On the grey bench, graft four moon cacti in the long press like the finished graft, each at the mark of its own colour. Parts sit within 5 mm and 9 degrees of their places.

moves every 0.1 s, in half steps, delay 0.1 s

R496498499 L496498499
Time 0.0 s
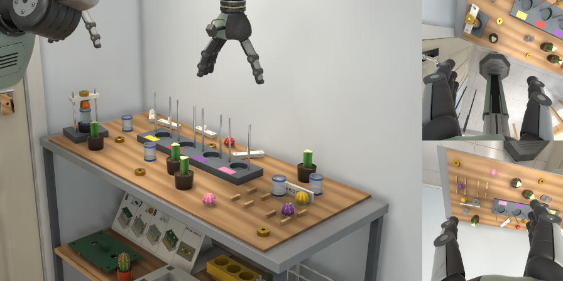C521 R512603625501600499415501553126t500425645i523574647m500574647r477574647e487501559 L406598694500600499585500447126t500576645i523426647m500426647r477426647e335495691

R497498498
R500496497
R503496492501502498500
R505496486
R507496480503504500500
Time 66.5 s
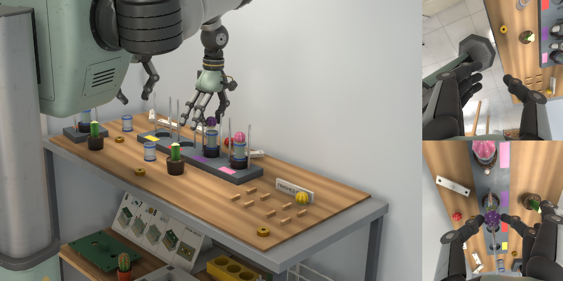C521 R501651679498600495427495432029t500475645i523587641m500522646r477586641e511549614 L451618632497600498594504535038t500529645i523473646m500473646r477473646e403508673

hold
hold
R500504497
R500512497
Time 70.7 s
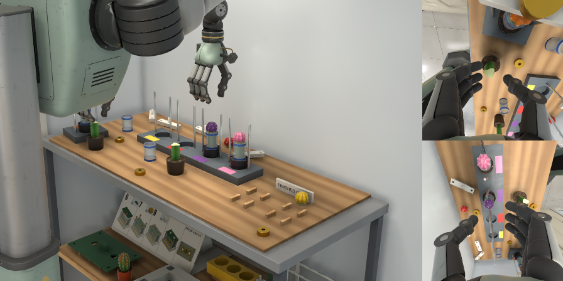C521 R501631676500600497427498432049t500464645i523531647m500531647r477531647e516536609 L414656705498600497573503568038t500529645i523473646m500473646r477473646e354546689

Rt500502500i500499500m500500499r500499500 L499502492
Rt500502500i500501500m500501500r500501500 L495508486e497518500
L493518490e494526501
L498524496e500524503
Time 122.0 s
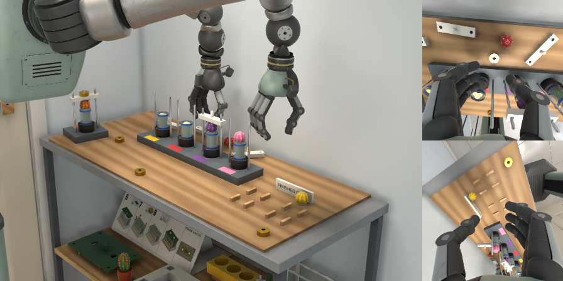C521 R538631605498600498405498468047t500467645i523531647m500532647r477531647e520532540 L498659704497600501562502422048t500534645i523468646m500468647r477468646e435549703

L500552500
L497530498
L497510500
hold
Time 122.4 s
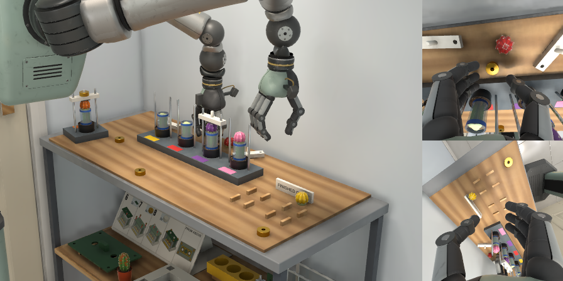C521 R538631605498600498405498468047t500467645i523531647m500532647r477531647e520532540 L499672704498600502554502416048t500534645i523468646m500468647r477468646e437558701

hold
hold
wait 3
L496498499
hold
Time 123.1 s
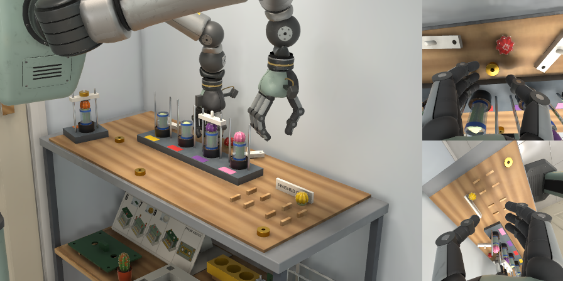C521 R538631605498600498405498468047t500467645i523531647m500532647r477531647e520532540 L499673704498600502554502416048t500534645i523468646m500468647r477468646e437558701

hold
hold
L500510500t500497500i500502500m500503499r500503500
L500522503499500502500i500501500m500502499r500501500
L500530503t500499500m500501500
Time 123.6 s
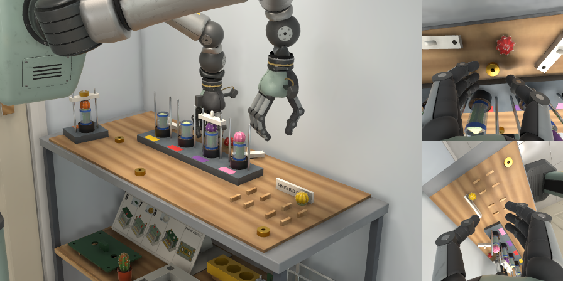C521 R538631605498600498405498468047t500467645i523531647m500532647r477531647e520532540 L499673704498600502554502416047t500534645i523468646m500468647r477468646e438559701

L500530500t500499500
L497522498t500496499i500502500m500502500r500502500
Lt500499500i500501500m500501500r500501500
Lt500499500
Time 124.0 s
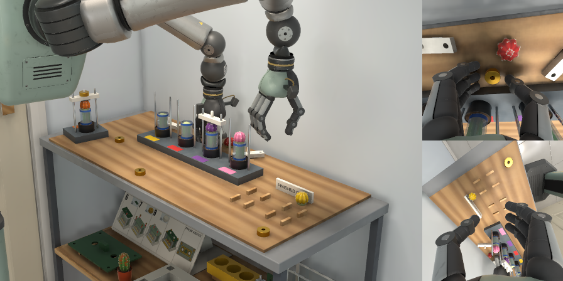C521 R538631605498600498405498468047t500467645i523531647m500532647r477531647e520532540 L499680705497600501554502416044t500531645i523469646m500470646r477469646e439564698

Lt500501500r500501500
Lt500499500i500501500m500501500
Lt500496500i500504500m500505500r500505500
Lt500492500i500508500m500508500r500508500
Lt500489500i500510500m500511500r500510500
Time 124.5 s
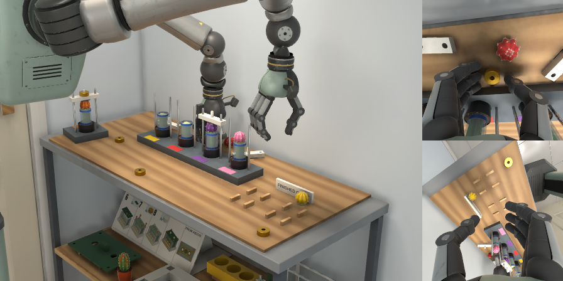C521 R538631605498600498405498468047t500467645i523531647m500532647r477531647e520532540 L499680705497600501554502416039t500530645i523472646m500473646r477472646e439564699

Lt500499500i500500501m500500501r500500501
Lt500495499i500501500m500502500r500502500
Lt500489497i500505499m500506498r500505499
Lt500485496i500509498m500509498r500509498
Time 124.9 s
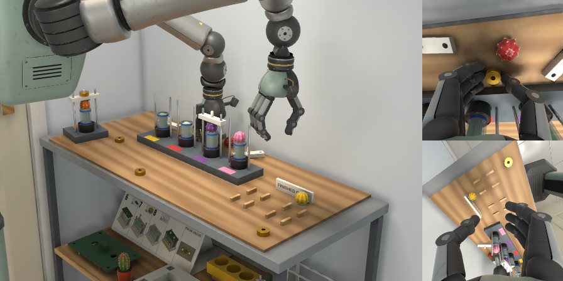C521 R538631605498600498405498468047t500467645i523531647m500532647r477531647e520532540 L499680705497600501554502416028t500524644i523477647m500478647r477477647e439564699

Li500507498m500508498r500507498
Li500505499m500510498r500505499
Li500503499m500513496r500503499
Li500503500m500514496r500503500
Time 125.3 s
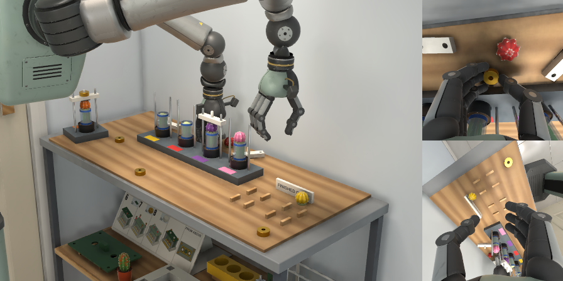C521 R538631605498600498405498468047t500467645i523531647m500532647r477531647e520532540 L499680705497600501554502416024t500518644i523485645m500477647r477486645e439564698

Lt500491497
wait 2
L497468500
L496436499500496500500
L496410499501472498500
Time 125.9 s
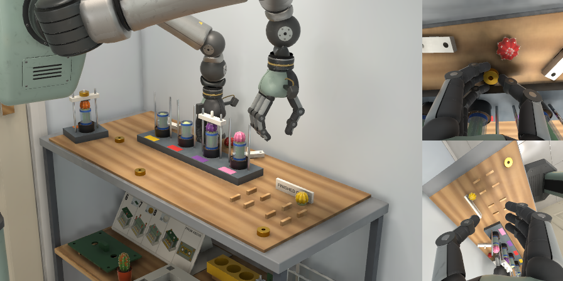C521 R538631605498600498405498468047t500467645i523531647m500532647r477531647e520532540 L499678705497600501554502416024t500518644i523487645m500477647r477488645e439562699

L495404496500448500500t500490497i500501500m500515496r500501500
L497408498500432500500
L496422495502426501500
L498430493502424501500m500517495
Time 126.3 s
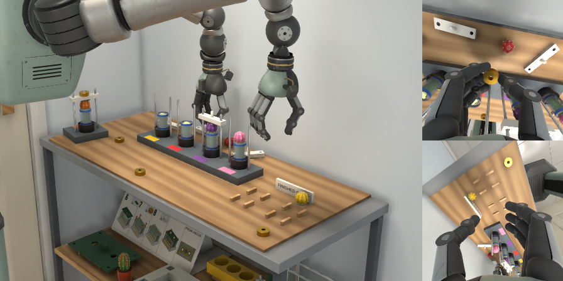C521 R538631605498600498405498468047t500467645i523531647m500532647r477531647e520532540 L499658705498600501579503439024t500518644i523488645m500476648r477488645e434552704

L498434489500424500500e498472499
L498438483500424500500e502460494
L497438478502424501500e507456488
L497442468502424501500e509456484
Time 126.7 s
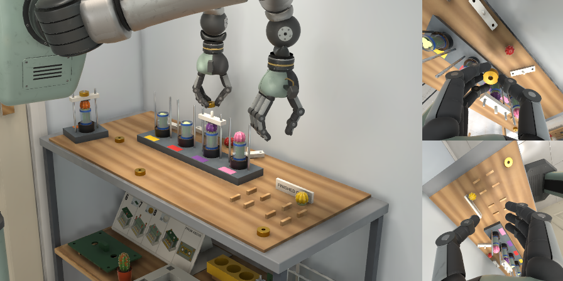C521 R538631605498600498405498468047t500467645i523531647m500532647r477531647e520532540 L500644702497600500600503492023t500518644i523488645m500477648r477489645e432545705

L499450454502424501500e513460480
L502464434500422500500e518468476
L503480420501426498500t500491497m500516495e521482476
L502506424502450501500e525502476
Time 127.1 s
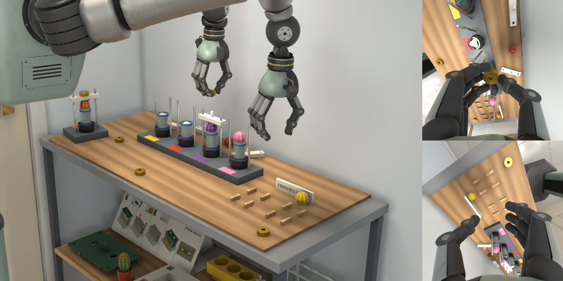C521 R538631605498600498405498468047t500467645i523531647m500532647r477531647e520532540 L500633693496600500588503548023t500518644i523488645m500477648r477489645e433535702

L500526437500476500500
L499532462500492500500t500492497
L498524489
L497512500
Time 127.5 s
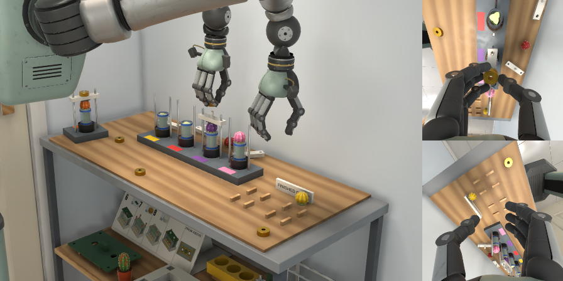C521 R538631605498600498405498468047t500467645i523531647m500532647r477531647e520532540 L501637679496600500574503567024t500518644i523488645m500477648r477489645e437537699

L497502500498500499500
hold
hold
L497498500
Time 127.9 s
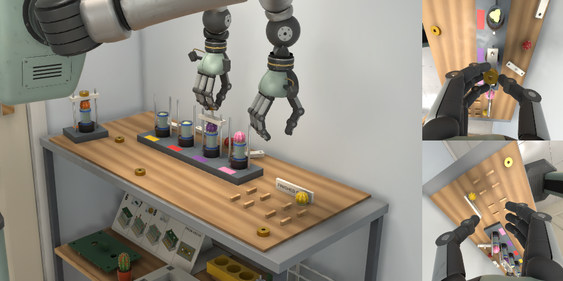C521 R538631605498600498405498468047t500467645i523531647m500532647r477531647e520532540 L501639679496600500574503567024t500518644i523488645m500477648r477489645e437538699

L496500502497500500500
L496502502493500502500
L496506502494500501500
L497508500
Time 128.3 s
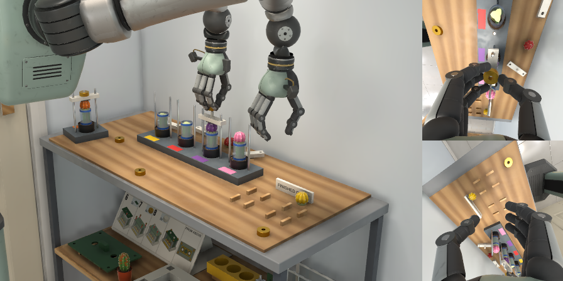C521 R538631605498600498405498468047t500467645i523531647m500532647r477531647e520532540 L501640680495600497574506567024t500518644i523488645m500477648r477489645e437539700

L497508500
L498508499
L498510499
L497510500
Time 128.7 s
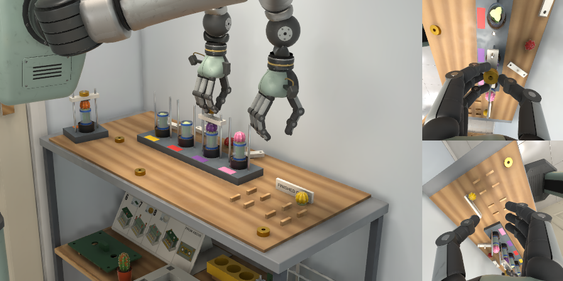C521 R538631605498600498405498468047t500467645i523531647m500532647r477531647e520532540 L501642680496600496574506567024t500518644i523488645m500477648r477489645e437540700

L496510499
L496510499
L497510500
hold
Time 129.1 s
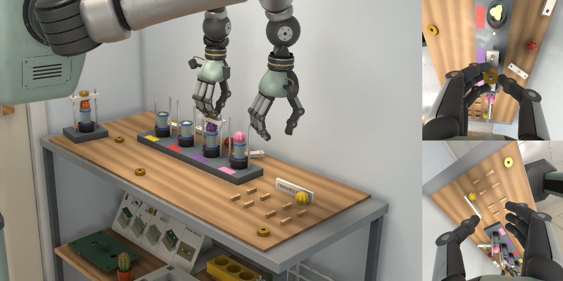C521 R538631605498600498405498468047t500467645i523531647m500532647r477531647e520532540 L500645680496600496574506567024t500518644i523488645m500477648r477489645e438542700

hold
hold
Lt500495499m500510497
L496498499500498500500t500499500m500502500
Lt500501500i500499500m500499500r500499500
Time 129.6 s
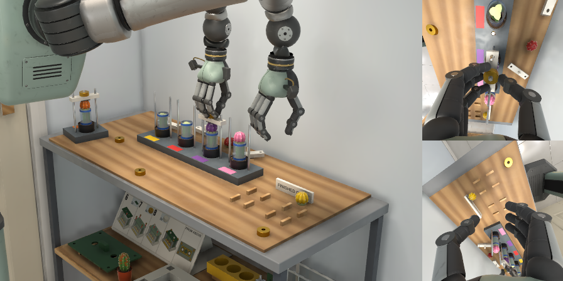C521 R538631605498600498405498468047t500467645i523531647m500532647r477531647e520532540 L501645680496600496574506567024t500519644i523488645m500477648r477489645e438543700

L498500499500500500500
L498498499500502500500t500501499i500498500m500499499r500498500
Li500498500m500499500r500498500
L497496500t500504500i500495500m500496500r500495500
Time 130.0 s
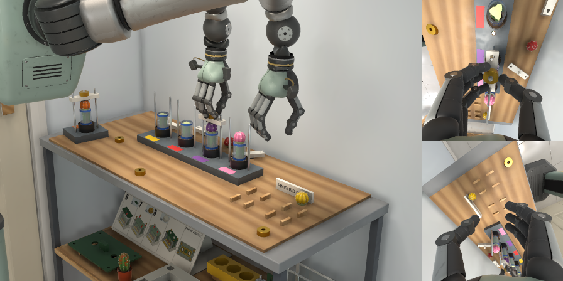C521 R538631605498600498405498468047t500467645i523531647m500532647r477531647e520532540 L501645680496600496574506567028t500520644i523487645m500474648r477488645e438543700

L497490500t500508500i500489501m500494499r500488501
L498464503t500511501i500485502m500492499r500485502
L502442511498496499500t500510500i500487501r500486501
L518456546498472496500t500507501i500491501m500498500r500491501
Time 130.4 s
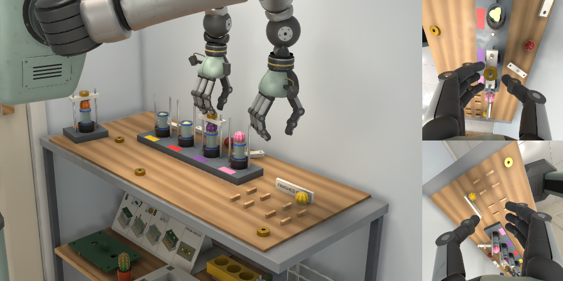C521 R538631605498600498405498468047t500467645i523531647m500532647r477531647e520532540 L501640680496600496574506567042t500528644i523475646m500468647r477475646e437541700

L533490583499446494500m500501500
L536532592498430493500m500502500
L533562583499424492500t500501500
L527584570499424492500
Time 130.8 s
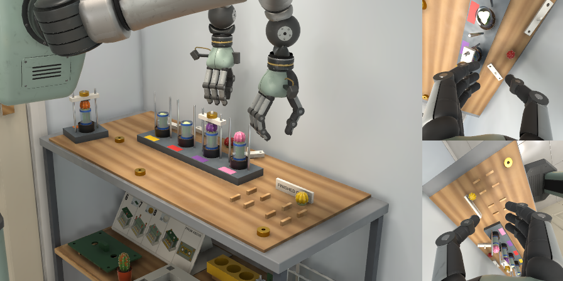C521 R538631605498600498405498468047t500467645i523531647m500532647r477531647e520532540 L508641697502600494540504592047t500533645i523469647m500468647r477469647e436543702

L524596558499428492500
L514596538500452493500
L507586518501478496500
L501562506501492498500
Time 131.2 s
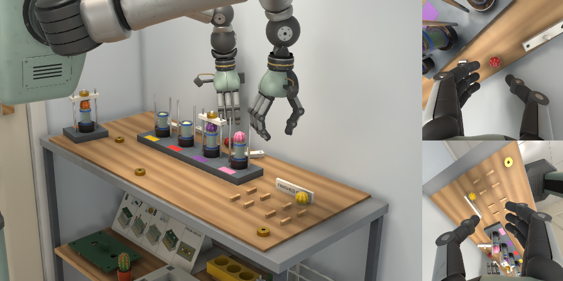C521 R538631605498600498405498468047t500467645i523531647m500532647r477531647e520532540 L513662708508600496498504600047t500533645i523469647m500468647r477469647e438559700

L498536499501498498500
L498512499
hold
hold
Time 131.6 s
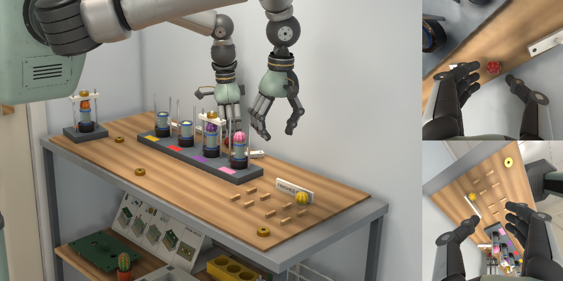C521 R538631605498600498405498468047t500467645i523531647m500532647r477531647e520532540 L513669709509600496496504600047t500533645i523469647m500468647r477469647e440565698

L497498498
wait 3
L495498496
hold
L496498499
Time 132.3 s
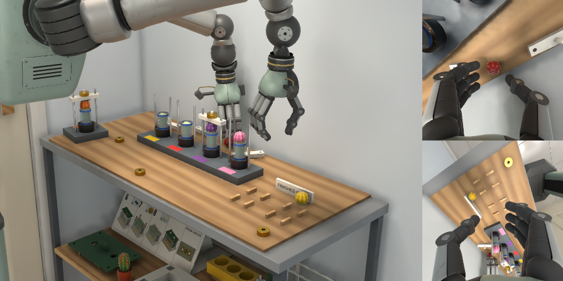C521 R538631605498600498405498468047t500467645i523531647m500532647r477531647e520532540 L513669708509600496496504600047t500533645i523469647m500468647r477469647e440565698

hold
hold
L496516499
L494532498
L494538498
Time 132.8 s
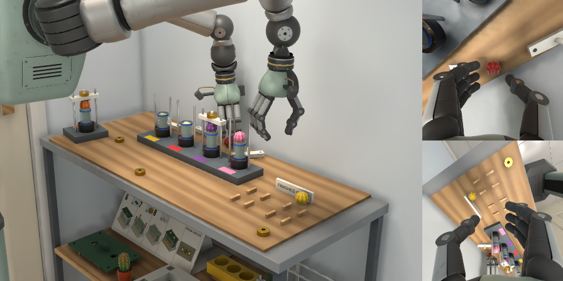C521 R538631605498600498405498468047t500467645i523531647m500532647r477531647e520532540 L513670709509600496496504600047t500533645i523469647m500468647r477469647e440566697

L496534499
L496520499
hold
hold
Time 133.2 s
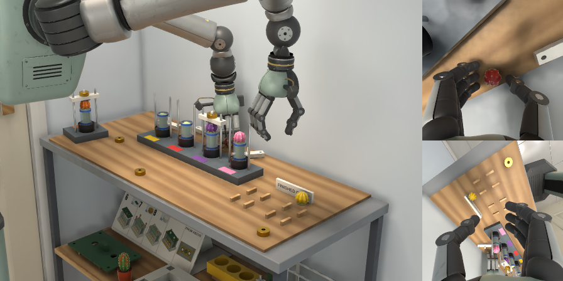C521 R538631605498600498405498468047t500467645i523531647m500532647r477531647e520532540 L513678708508600496496504600047t500533645i523469647m500468647r477469647e441571695

L497496498
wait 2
Lt500496500i500503500m500504500r500504500
Lt500493500i500507500m500507500r500507500
Lt500490500i500510500m500510500r500510500
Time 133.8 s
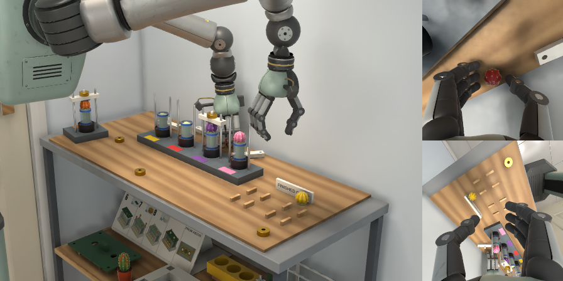C521 R538631605498600498405498468047t500467645i523531647m500532647r477531647e520532540 L513678708509600496496504600044t500532645i523470647m500470647r477471647e441571695

Lt500498500i500501500m500501500r500501500
Lt500495498i500502499m500503499r500503499
Lt500498500i500502500m500503500r500503500
Lt500495500i500505500m500505500r500505500
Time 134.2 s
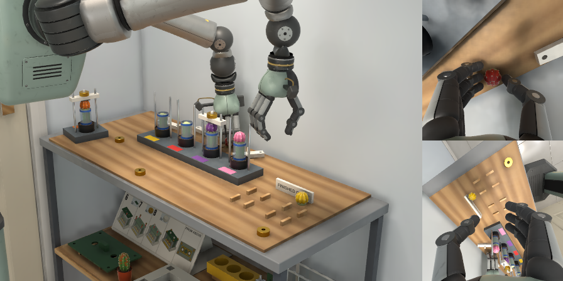C521 R538631605498600498405498468047t500467645i523531647m500532647r477531647e520532540 L513678708509600496496504600032t500525644i523476646m500475647r477476646e441571695

Lt500501500m500499500
Lt500499500i500499500m500501500r500499500
Lt500496499i500500499m500503499r500500499
Lt500495499m500504499
Lt500495499i500502500m500504499r500502500
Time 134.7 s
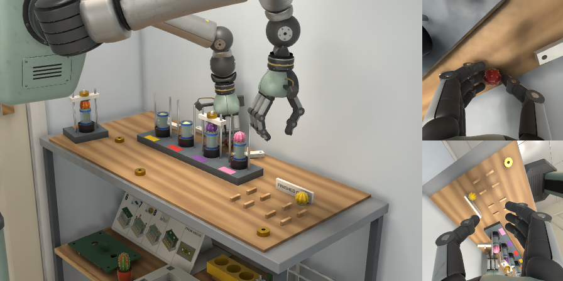C521 R538631605498600498405498468047t500467645i523531647m500532647r477531647e520532540 L513678708509600496496504600030t500524645i523479646m500476647r477480646e441571695

Lm500505499
hold
Lt500495499i500501500m500506499r500502500
L496480499
L496450499i500501500e496466512
L488416496500508500500e486440529
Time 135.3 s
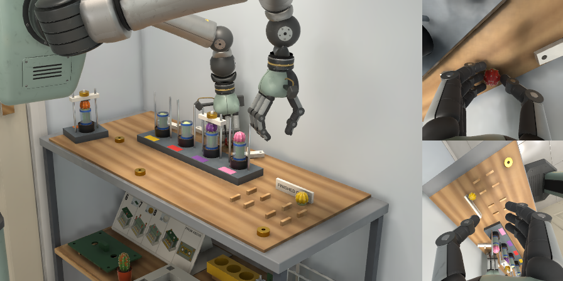C521 R538631605498600498405498468047t500467645i523531647m500532647r477531647e520532540 L513676708509600496496504600029t500523645i523480646m500476647r477482646e441570695

L470390493499524502500e471426541
L448384486498542503500e457418547
Re500498507 L424390481498556503500i500501500m500508498r500501500
L406400475496562505500
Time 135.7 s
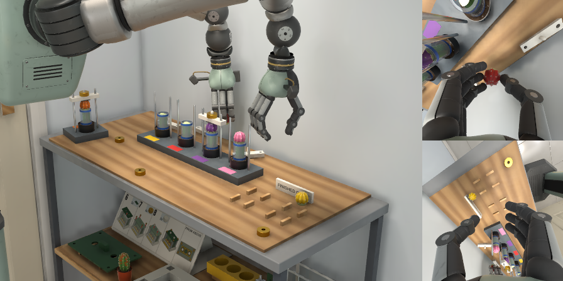C521 R538631605498600498405498468047t500467645i523531647m500532647r477531647e520533540 L508655707508600495513504599029t500522645i523481646m500476647r477482646e433554705

L403400472496566505500
L408436473496566505500
L421488478496560505500
L445540483499544504500
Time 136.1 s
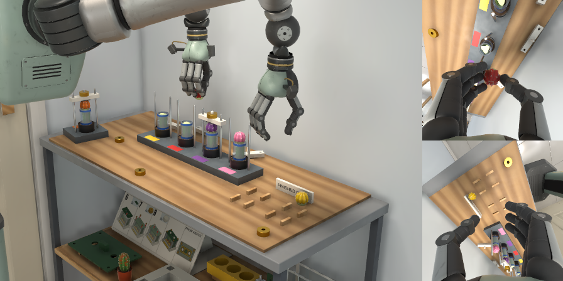C521 R538631605498600498405498468047t500467645i523531647m500532647r477531647e520532540 L488636701502600490557507582029t500522645i523482646m500476647r477483646e417538715

L475572494498524503500
L494574498499510502500
L498550499
L498524496
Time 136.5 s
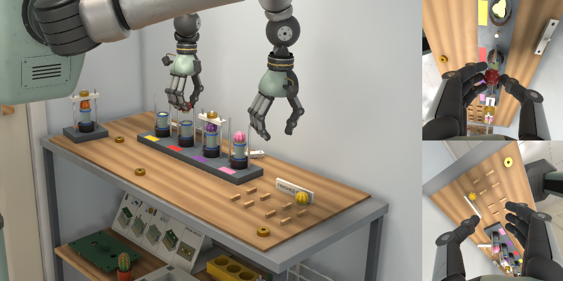C521 R538631605498600498405498468047t500467645i523531647m500532647r477531647e520532540 L481648700498599489573509567029t500522645i523482646m500476647r477483646e416543716

hold
hold
hold
L500498500
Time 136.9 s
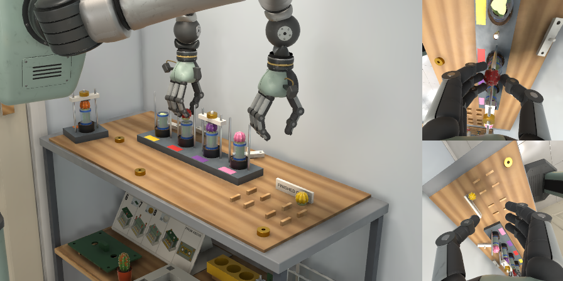C521 R538631605498600498405498468047t500467645i523531647m500532647r477531647e520532540 L481651699498599489574509567029t500522645i523482646m500476647r477483646e417545716

L502502501
L502508501
L500512500
L498516499
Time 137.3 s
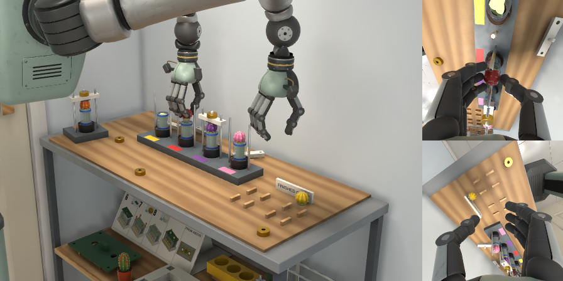C521 R538631605498600498405498468047t500467645i523531647m500532647r477531647e520532540 L482652700498599489574509567029t500522645i523482646m500476647r477483646e417546716

L498512499
hold
L498500499
hold
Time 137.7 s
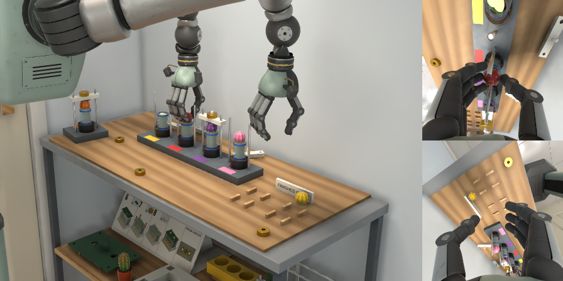C521 R538631605498600498405498468047t500467645i523531647m500532647r477531647e520532540 L482655700498599489574509567029t500522645i523482646m500476647r477483646e418547716

hold
Lt500498499m500504499
Lt500501500m500501500
Li500499500m500499500r500499500
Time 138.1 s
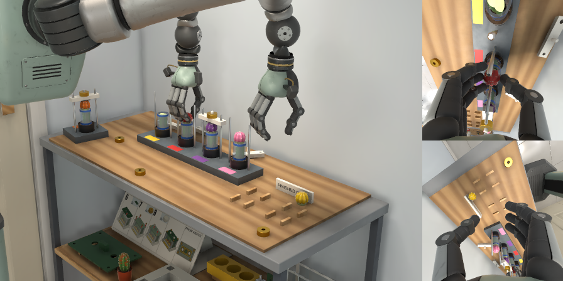C521 R538631605498600498405498468047t500467645i523531647m500532647r477531647e520532540 L482655700498599489574509567029t500522645i523482646m500476647r477483646e418547716

Lt500501500
Lt500501500i500498500m500499500r500498500
Lt500502500i500498500m500499500r500498500
Lt500505500i500494500m500495500r500494500
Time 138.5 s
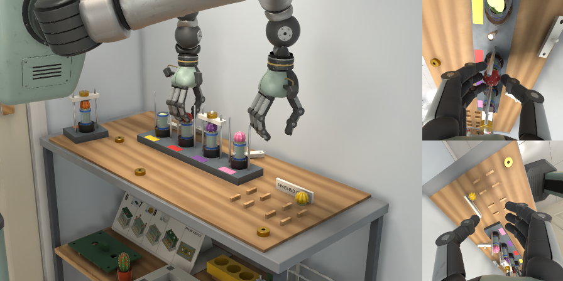C521 R538631605498600498405498468047t500467645i523531647m500532647r477531647e520532540 L482655700498599489573509567032t500524645i523480646m500474647r477482646e418547716

Lt500508500i500490500m500493499r500489500
Lt500508500i500490500r500488500
Lm500497499
Lm500500499
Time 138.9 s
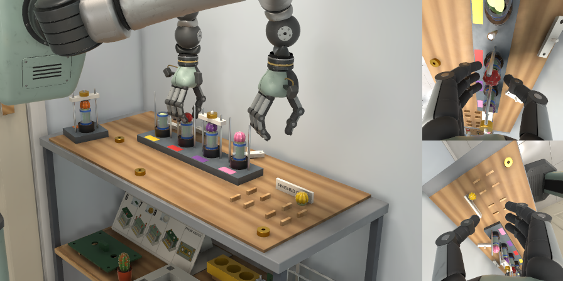C521 R538631605498600498405498468047t500467645i523531647m500532647r477531647e520532540 L482655700498599489574509567045t500531645i523471646m500468647r477471646e418548716

Lm500501500
hold
hold
L498470499
L497440500
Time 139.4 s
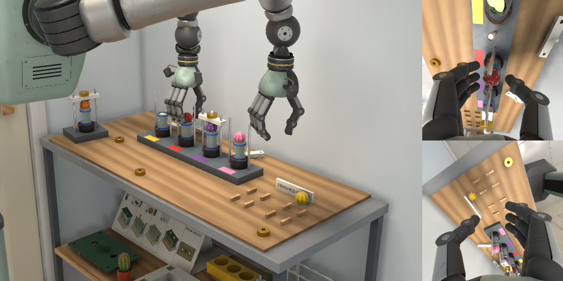C521 R538631605498600498405498468047t500467645i523531647m500532647r477531647e520532540 L482655700498599489574509567047t500533645i523469646m500468646r477469646e418547716

L495410504
L489400514502498501500
L479432554
L469478591502498501500
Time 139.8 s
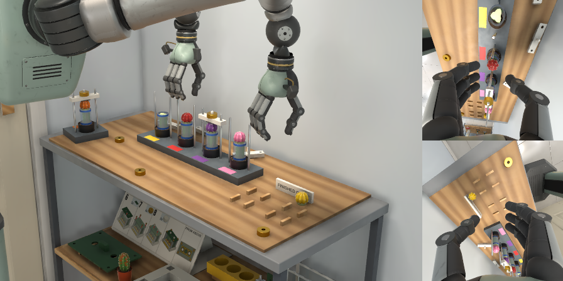C521 R538631605498600498405498468047t500467645i523531647m500532647r477531647e520532540 L481636703498600490573508568047t500533645i523469646m500468646r477468646e413539717

L463512612504496501500e477502510
L463526615504496501500e484508508
L463528612504496501500e490518507
L462530609506496499500e496520505
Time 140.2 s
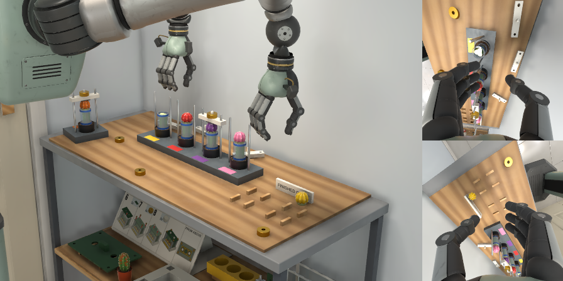C521 R538631605498600498405498468047t500467645i523531647m500532647r477531647e520532540 L473639727498600492571507570047t500533645i523469646m500468646r477468646e407538719

L463536605506496499500
L465546599506496499500
L478574569504496501500e526562499
L489598537504496501500e532582494
